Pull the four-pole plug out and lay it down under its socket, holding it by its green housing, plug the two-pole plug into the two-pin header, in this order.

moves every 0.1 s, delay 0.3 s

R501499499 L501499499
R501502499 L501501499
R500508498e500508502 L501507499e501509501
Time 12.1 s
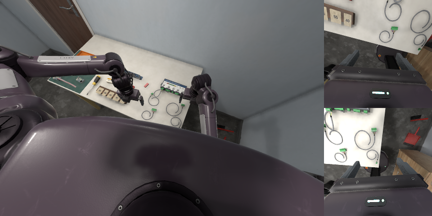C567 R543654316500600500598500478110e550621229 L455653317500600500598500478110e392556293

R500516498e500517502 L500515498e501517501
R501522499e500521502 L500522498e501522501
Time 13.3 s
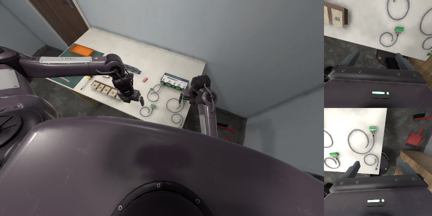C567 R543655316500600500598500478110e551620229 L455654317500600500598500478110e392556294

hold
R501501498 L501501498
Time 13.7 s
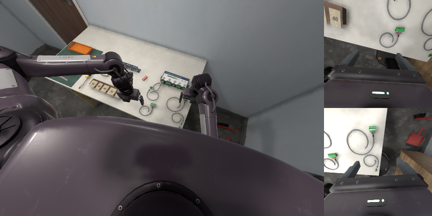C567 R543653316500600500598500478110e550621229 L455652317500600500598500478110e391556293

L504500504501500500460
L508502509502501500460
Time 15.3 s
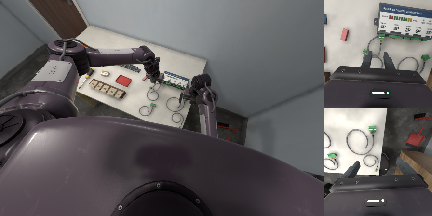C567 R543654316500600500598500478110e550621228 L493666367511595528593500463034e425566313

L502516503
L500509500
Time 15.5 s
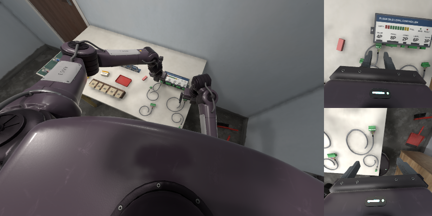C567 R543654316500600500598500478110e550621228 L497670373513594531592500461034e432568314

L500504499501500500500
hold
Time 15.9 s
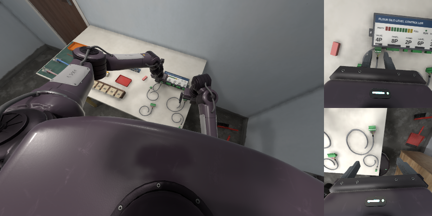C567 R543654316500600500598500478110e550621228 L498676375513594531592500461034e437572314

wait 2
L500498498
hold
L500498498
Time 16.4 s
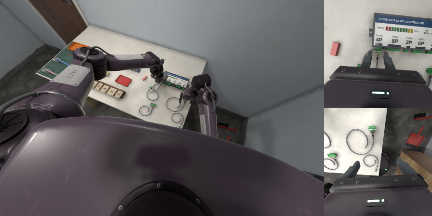C567 R543654316500600500598500478110e550621228 L498676375513594532592500461034e437572314

hold
hold
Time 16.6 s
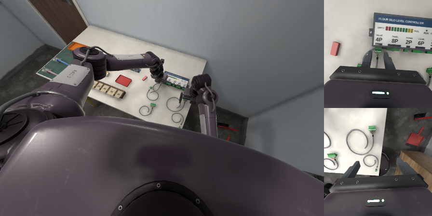C567 R543654316500600500598500478110e550621228 L498676375513594532592500461034e437572314

L500503499
L500507500
L500509499
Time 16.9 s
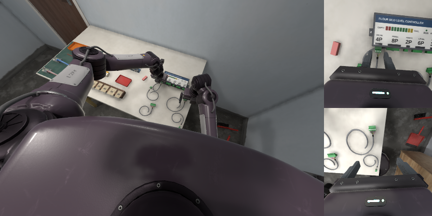C567 R543654316500600500598500478110e550621228 L498676375513594532592501461034e437572314

L500509499
L500508499
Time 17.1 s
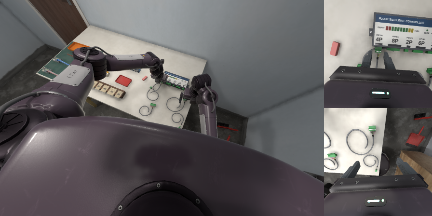C567 R543654316500600500598500478110e550621229 L498677375513594531592500461034e437572314

L501505498
L500502498
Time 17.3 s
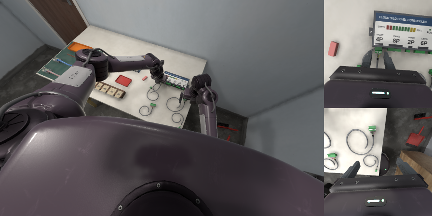C567 R543654316500600500598500478110e550621228 L498679375513594531592501461034e438574313

hold
hold
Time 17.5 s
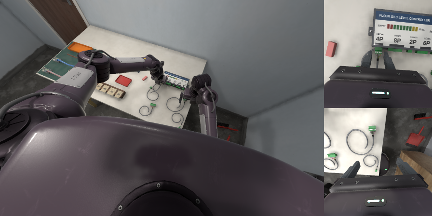C567 R543654316500600500598500478110e550621228 L498681375513594531592500461034e439575313

L500499499500500500466
hold
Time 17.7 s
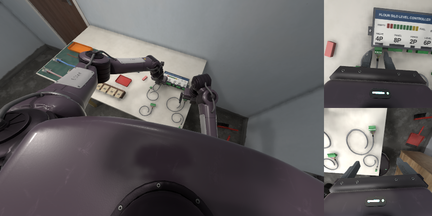C567 R543654316500600500598500478110e550621228 L498681375513594532592501461034e440575313

hold
hold
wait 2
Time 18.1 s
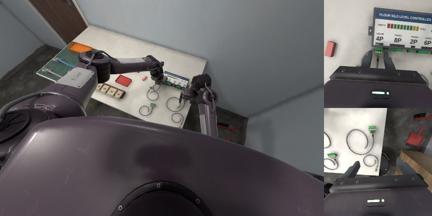C567 R543654316500600500598500478110e550621228 L498681375513594531592500461034e440575313

hold
hold
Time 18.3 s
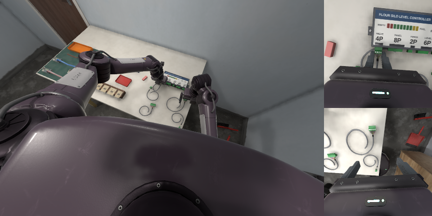C567 R543654316500600500598500478110e550621228 L498681375513594531592500461020e440575313

L499499497
L498499494
L496499491
L495499488
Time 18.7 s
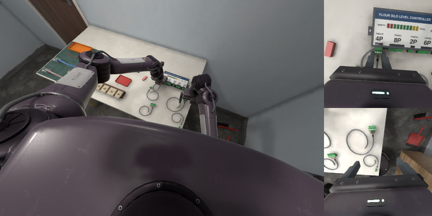C567 R543654316500600500598500478110e550621228 L498681375513594531592500461020e440575313

L494498486
L494498484
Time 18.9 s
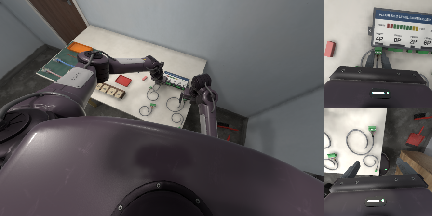C567 R543654316500600500598500478110e550621228 L498681374513594532592500462020e438575312

L496498490
L498500493e499498500
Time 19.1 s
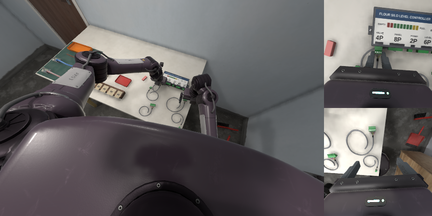C567 R543654315500600500598500478110e549621227 L497681372513594533592500462020e436575311

L499501494e499498500
L499500495e499499500
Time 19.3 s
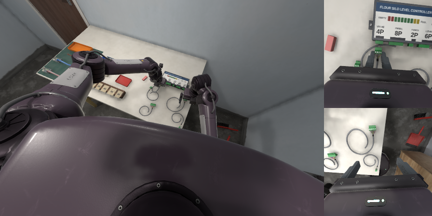C567 R543653316500600500598500478110e550621228 L496681371513594532592501461020e435575313

L499499496
hold
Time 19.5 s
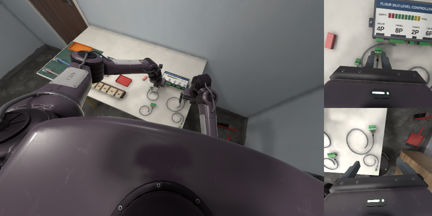C567 R543654316500600500598500478110e550621229 L496681369513594531592500461020e434575313

hold
hold
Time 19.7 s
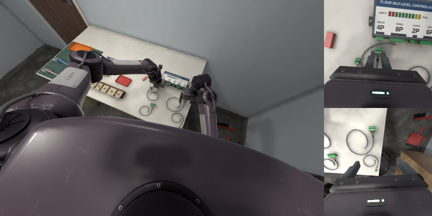C567 R543654316500600500598500478110e550621228 L495682368513594531592500461020e433574312

L501502498
L502505496
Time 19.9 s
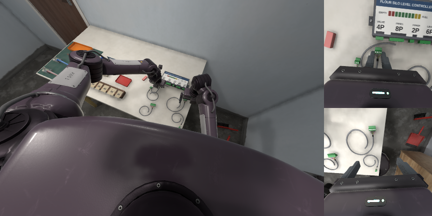C567 R543654316500600500598500478110e550621229 L495682368513594531592500461020e433574312

L501506496
L500507497
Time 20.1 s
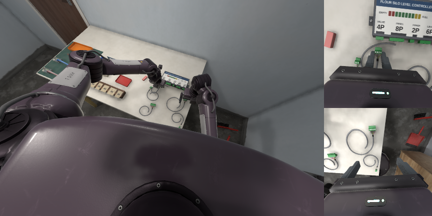C567 R543654316500600500598500478110e550621229 L495682368513594531592500461020e433574312

L500507497
L501505498
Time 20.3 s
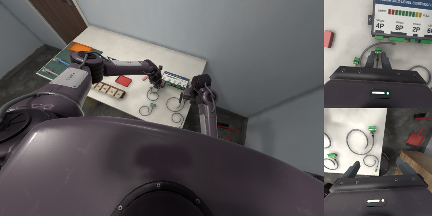C567 R543654316500600500598500478110e550621228 L496683367513594531592500461020e433575312

hold
hold
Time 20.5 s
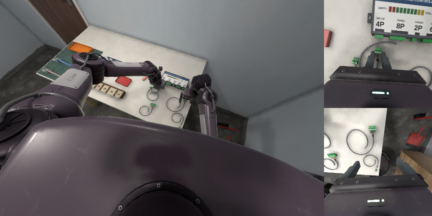C567 R543654316500600500598500478110e550621229 L495685367513594531592501461020e434576312

hold
L499499499500500500510
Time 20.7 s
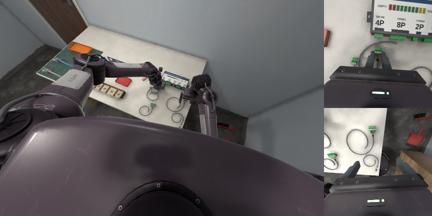C567 R543654316500600500598500478110e550621228 L496686367513594531592501461020e435577312

hold
L500499499
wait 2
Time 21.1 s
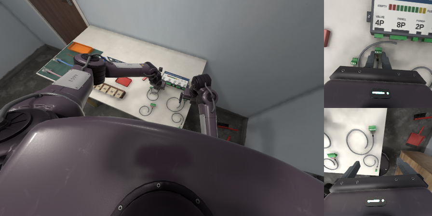C567 R543654316500600500598500478110e550621228 L496686367513594531592500461020e435577312

hold
hold
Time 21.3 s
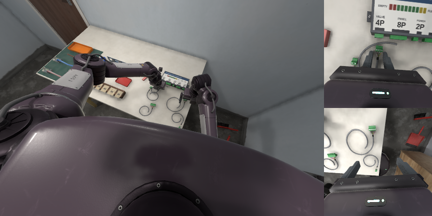C567 R543654316500600500598500478110e550621228 L495686367513594531592500461030e435577311

hold
R506499498501501500500 L500492499
R513499496503503499500 L501484498
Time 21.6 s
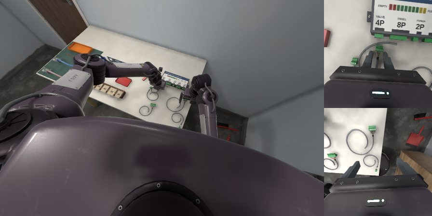C567 R543654316500600500598500478110e550621228 L495686367513594531592500461030e435577312

R524500494505505498500 L502472496500500500500
R535500492506507497500 L505465489498501501500e493483505
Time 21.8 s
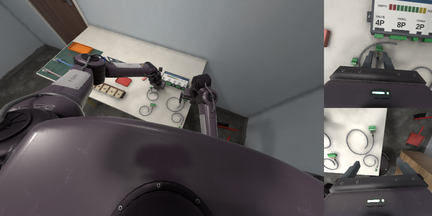C567 R543654316500600500598500478110e550621228 L495686367513594531592500461030e435577311

R544499491508508497500 L512475471494502503500e505487506
R548499490509509496500 L521491454489502506490
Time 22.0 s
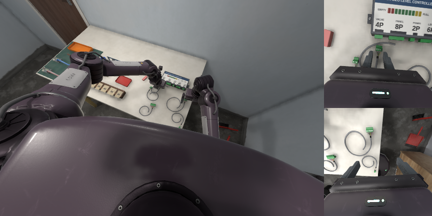C567 R547654315501600503597500475110e551621227 L496681366513594531592500461030e433575312

R549500490509510496500 L525500446487503507500
R550499490509510496500 L526501444487503507500
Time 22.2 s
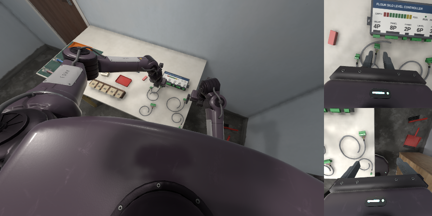C567 R556654314504600508595499469110e554622223 L497674364512595529592500460030e431571313

R546499490509509496500 L524502443487503508500
R541499491508508496500 L524502443487503507500e538507499
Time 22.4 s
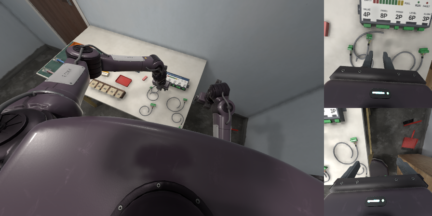C567 R566654312507599514593499463110e557622218 L502673353508598520591501459030e434570314

R534499493507507497500 L524502444487503507500
R526499494505505498500 L524502445487504507500
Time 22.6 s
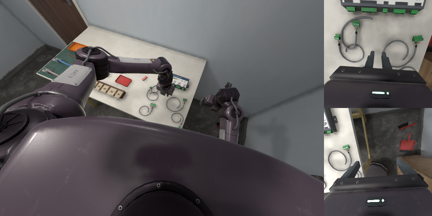C567 R577654310511597520590499456110e558622213 L508674341503599510590501456020e439572314

R517499496503504498500 L524501444487504507500e544504491
R510499497502502498500 L523501444487503507500e547496491
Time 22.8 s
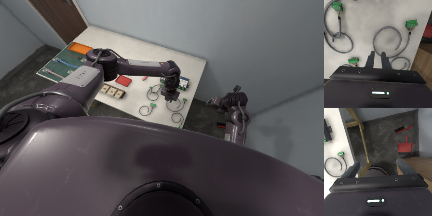C567 R586653309515596525587500450110e559621209 L513674328498600500589502454020e447574314

R504499498501501499500 L522502448488503506500e548493489
L519504453489503506500e545493485
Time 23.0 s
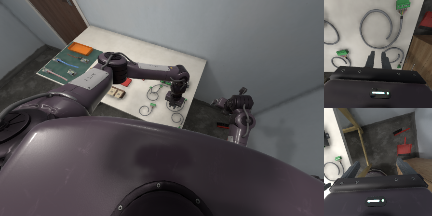C567 R591653308517595528585501447110e558621207 L519675316493599490587501451020e455576313

L515507463491502505500e538497483
L511510474494501503500e528505483
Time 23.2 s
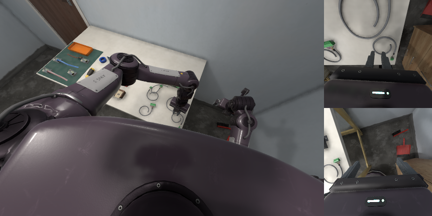C567 R593654307518594529584500446110e559620206 L524675304487597481586501449020e465575311

L506510484496501501500e517507487
L501508492
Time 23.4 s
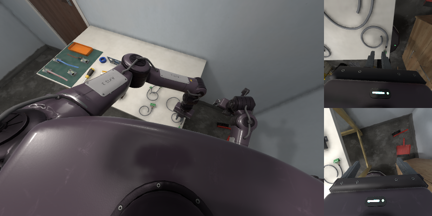C567 R593654307518594529584500446110e559621206 L529676295482595474585501447020e475574308

R499499499 L499505497500500500500
hold
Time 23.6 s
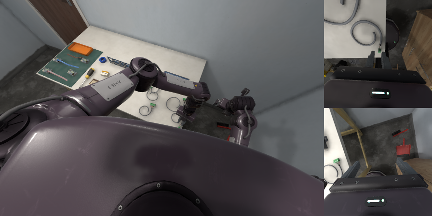C567 R592653307518594529584500446110e559621206 L531679290480593470585501447020e481575305

L499499499500500500500
hold
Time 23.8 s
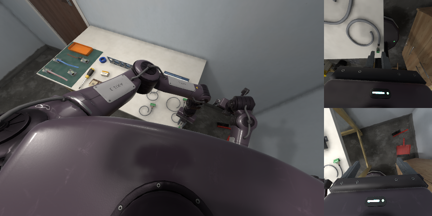C567 R592653307518594529584500446110e559621206 L531680289480593469584500446020e483576303

hold
hold
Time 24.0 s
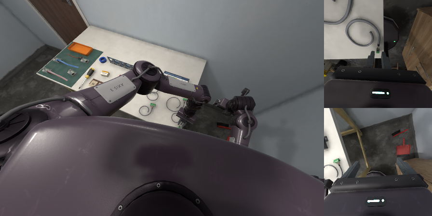C567 R593653307518594529584500446110e559621206 L531681289480593469584500446020e484576302

hold
R498499499 L498500500
R498498499
R498498499 L498500500
hold
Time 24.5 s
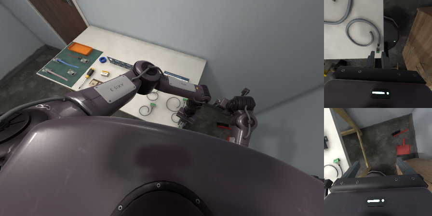C567 R593653307518594529584500446110e559621206 L531681289480593469584500446020e484576302

hold
hold
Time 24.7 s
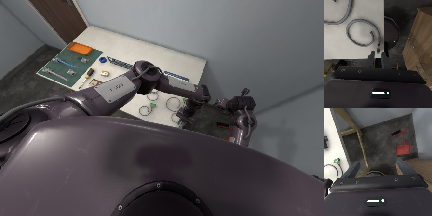C567 R592653307518594529584500446110e559621206 L531681289480593469584500446020e484576303

L499503499
L499507499
L499510499501500499500
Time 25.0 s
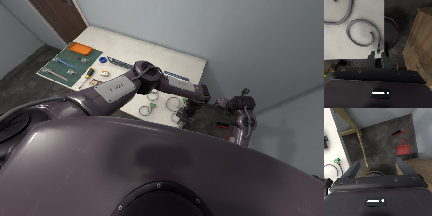C567 R592653307518594529584500446110e559621206 L531681289480593469584500446020e484576303

L499510499
L499508499
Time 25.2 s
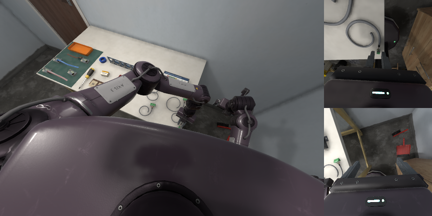C567 R592653307518594529584500446110e559621206 L531682289480593469584500446020e484576302

L499506499
L499503499
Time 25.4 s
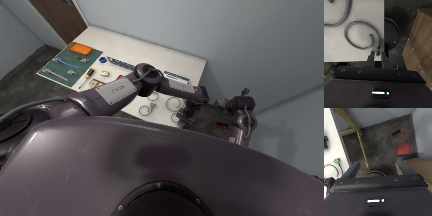C567 R592653307518594529584500446110e559621206 L531684289481593470584500446020e484578301

hold
hold
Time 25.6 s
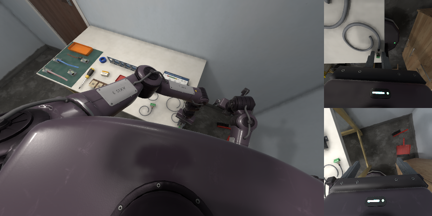C567 R592653307518594529584500446110e559621206 L531686289481593470584500446020e485579300

L498499500500500500480
hold
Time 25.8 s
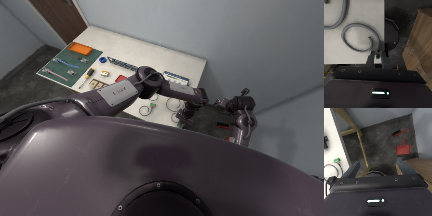C567 R592653307518594529584500446110e559621206 L531687289481593470584500446020e485579300

hold
L499499499
hold
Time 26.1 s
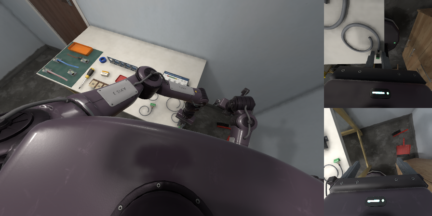C567 R592653307518594529584500446110e559621206 L531687289481593470584500446020e485579300

hold
hold
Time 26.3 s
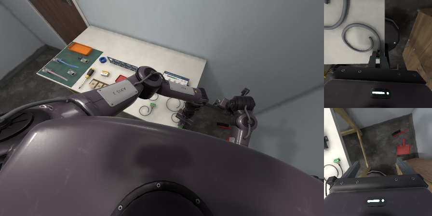C567 R592653307518594529584500446110e559621206 L531687289480593470584500446010e485579300

hold
L499493499
L499485499
L499476499
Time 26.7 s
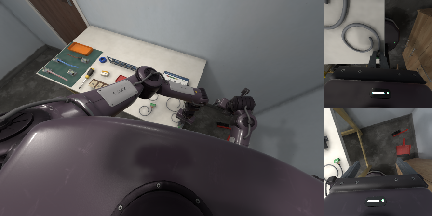C567 R592653307518594529584500446110e559621206 L531687289480593470584500446009e485579300

L498468500500501500500
L496466505500508500500e499477511
